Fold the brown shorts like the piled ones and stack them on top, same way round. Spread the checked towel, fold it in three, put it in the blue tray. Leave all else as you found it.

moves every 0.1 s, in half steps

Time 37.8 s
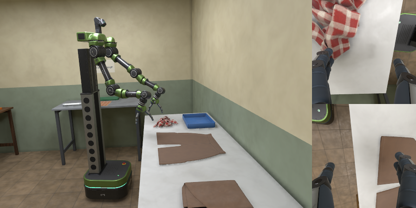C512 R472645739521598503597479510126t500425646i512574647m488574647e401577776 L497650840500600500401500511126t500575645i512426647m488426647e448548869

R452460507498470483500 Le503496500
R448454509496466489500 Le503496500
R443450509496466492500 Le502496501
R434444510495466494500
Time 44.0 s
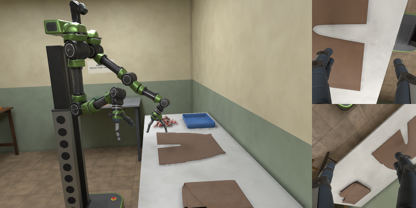C512 R453615579529593521547467582126t500425646i512574647m488574647e372584622 L500650682500600500400500498126t500575645i512426647m488426647e449547706

B501481502
B501487501
B500492501
hold
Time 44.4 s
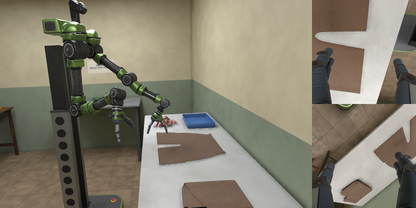C512 R454615574529593521546467582126t500425646i512574647m488574647e373584616 L501650677500600500400500498126t500575645i512426647m488426647e449547700

hold
hold
hold
hold
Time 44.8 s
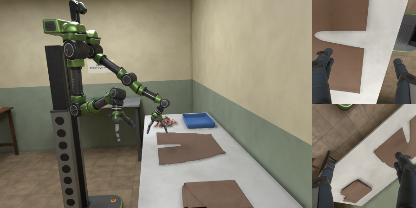C512 R454614575529593521546467582126t500425646i512574647m488574647e373584616 L500650678500600500400500498126t500575645i512426647m488426647e449547700

hold
B500503500
B500510500
B500520500
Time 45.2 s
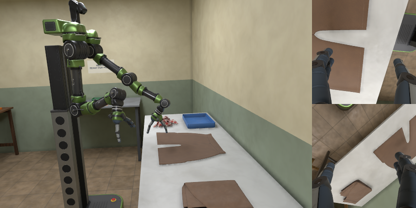C512 R454615575529593521546467582126t500425646i512574647m488574647e373584618 L500650678500600501400500498126t500575645i512426647m488426647e449547702

B500529499
B500539499
B500547499
B501554499
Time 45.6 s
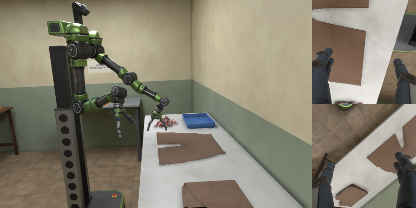C512 R453615592529593521546467582126t500425646i512574647m488574647e372584634 L500650694500600500400500498126t500575645i512426647m488426647e449547718

B501559499
B500564499
B500567499
B500568499
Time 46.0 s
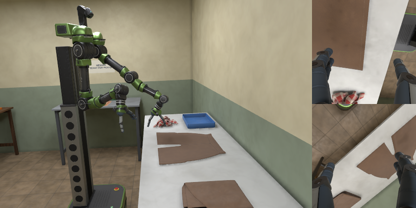C512 R452615622529593521547467582126t500425646i512574647m488574647e372584661 L500650725500600500400500499126t500575645i512426647m488426647e448547744

B500568499
B500567498
B501564498
B500560499
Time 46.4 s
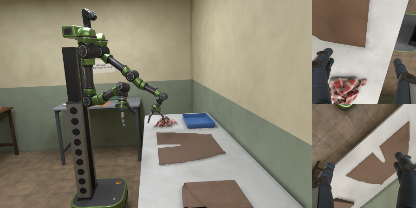C512 R452614651529593521547467582126t500425646i512574647m488574647e372584690 L499650753500600500400500499126t500575645i512426647m488426647e448547773

B500554499
B500547499
B500539499
B500530500
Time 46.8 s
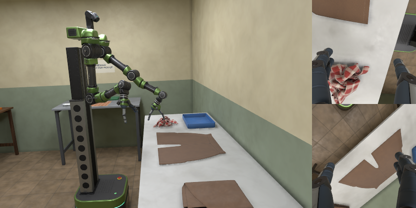C512 R451614670529593520547467582126t500425646i512574647m488574647e371584710 L499650772500600500400500499126t500575645i512426647m488426647e448547793

B500521500
B500511500
hold
hold
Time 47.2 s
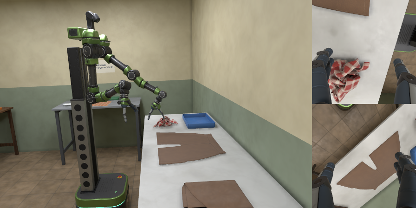C512 R451614674529593520547467582126t500425646i512574647m488574647e371584716 L499650776500600500400500499126t500575645i512426647m488426647e448547799

hold
hold
hold
hold
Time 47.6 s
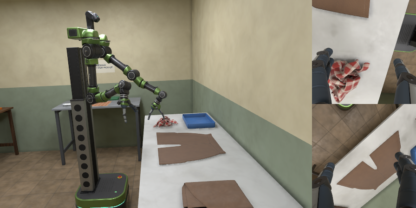C512 R451615673529593521547467582126t500425646i512574647m488574647e371584716 L499650775500600500400500499126t500575645i512426647m488426647e448547799

hold
hold
hold
hold
